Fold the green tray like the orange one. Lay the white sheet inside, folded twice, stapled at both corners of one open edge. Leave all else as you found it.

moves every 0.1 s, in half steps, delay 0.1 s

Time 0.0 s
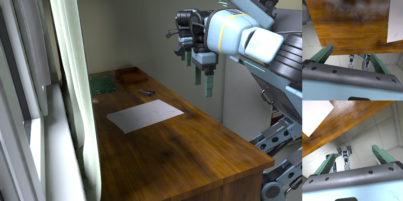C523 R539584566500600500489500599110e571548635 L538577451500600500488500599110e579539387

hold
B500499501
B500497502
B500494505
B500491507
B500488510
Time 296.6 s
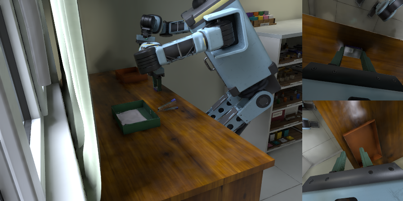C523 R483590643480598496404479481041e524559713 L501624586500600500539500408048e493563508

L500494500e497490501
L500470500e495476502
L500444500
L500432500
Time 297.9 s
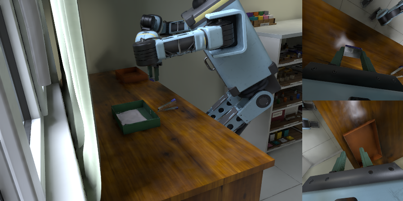C523 R483590643480598496404479481041e524559713 L495608583500600500565500424048e492555506

L432500472500400500500e507496477
L432500472500398500500e506498479
L430500471500398500500
L429500473500400500500
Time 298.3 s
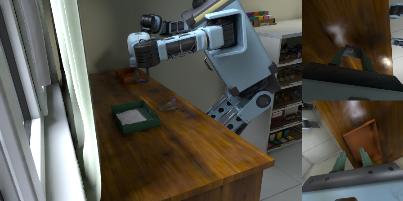C523 R483590643480598496404479481041e524559713 L480609577500600500599500488048e493554500

L431500474497400501500
L432502472498398499500
L432500472500398500500e501498498
L430500471499400502500e499496502
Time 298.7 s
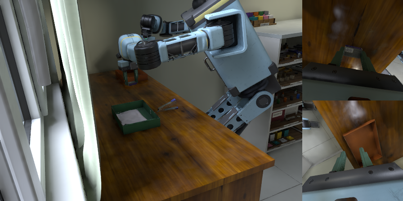C523 R483590643480598496404479481041e524559713 L465609571501600500581500559048e494556499

L429498473499400502500e497498507
L431500474500400500500e495498513
L432500472500400500500
L432500472499398502500
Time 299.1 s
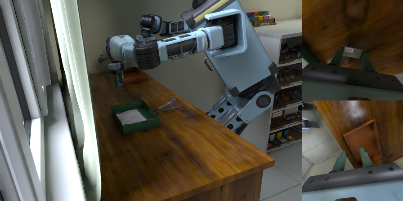C523 R483590643480598496404479481041e524559713 L450609565500600500519500598048e493555501

L430502471500398500500
L429500473500406500500
L431502474500442500500
L433504474499480502500
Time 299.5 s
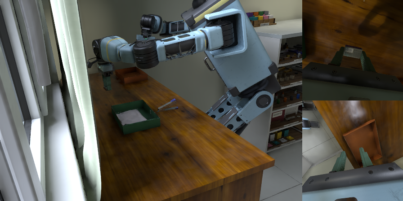C523 R483590643480598496404479481041e524559713 L435609559501600500448500585048e492556506

L435516475499498502500
L444532479
L464552487
L485566494
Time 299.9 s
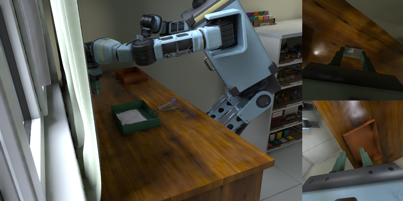C523 R483590643480598496404479481041e524559713 L422612554501600500440500580048e490555517

L498558499
L500538500
L499518502
hold
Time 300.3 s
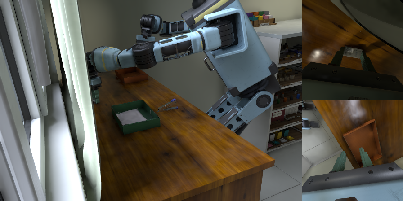C523 R483590643480598496404479481041e524559713 L420623553500600500440500580048e490560521

hold
hold
L499504502
L499502502500500500518
hold
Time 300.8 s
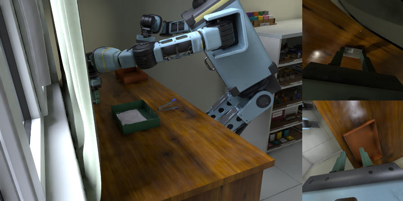C523 R483590643480598496404479481041e524559713 L420623553500600500440500580049e490560522

hold
hold
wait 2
L500496500
L500474500e500484489
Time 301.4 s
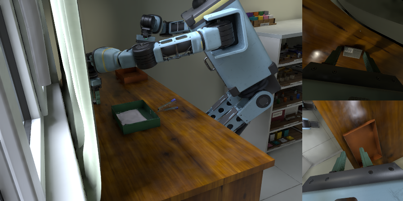C523 R483590643480598496404479481041e524559713 L420624553500600500440500580066e490561522

L501452498e496470483
L500442500
L500446500
L500466500
